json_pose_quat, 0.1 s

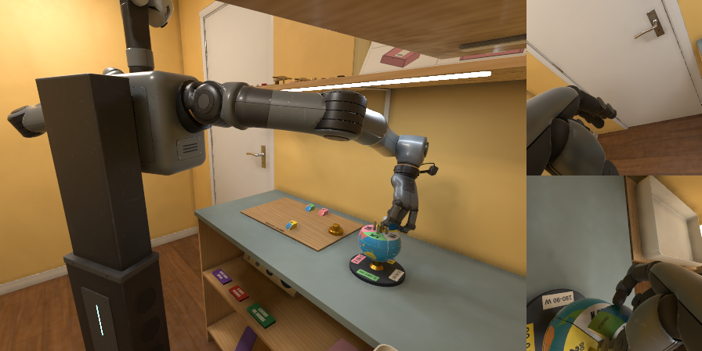R 308 -642 169, 14 39 -91, -93 -26 -25, 17, tips 15 29 124, 27 80 109, 6 44 75, -14 68 121. L 417 443 437, 0 -1 -100, -100 -1 0, 96, tips 17 13 122, 29 -106 123, 6 -107 125, -18 -107 121. Base. Camera -484 -598 495, 88 41 -25, 42 -91 -1
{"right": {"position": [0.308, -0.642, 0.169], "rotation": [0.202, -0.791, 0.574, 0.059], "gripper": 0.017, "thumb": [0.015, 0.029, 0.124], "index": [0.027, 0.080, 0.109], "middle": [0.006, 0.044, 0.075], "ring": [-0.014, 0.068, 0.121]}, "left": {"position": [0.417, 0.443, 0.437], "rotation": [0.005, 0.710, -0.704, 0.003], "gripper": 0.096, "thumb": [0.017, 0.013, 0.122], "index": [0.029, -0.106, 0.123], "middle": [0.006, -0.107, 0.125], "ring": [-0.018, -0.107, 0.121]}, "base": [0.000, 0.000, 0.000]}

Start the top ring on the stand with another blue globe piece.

{"right": {"position": [0.308, -0.642, 0.163], "rotation": [0.201, -0.791, 0.574, 0.057], "gripper": 0.002, "thumb": [0.016, 0.032, 0.124], "index": [0.027, 0.077, 0.109]}, "left": {"position": [0.417, 0.444, 0.437]}}
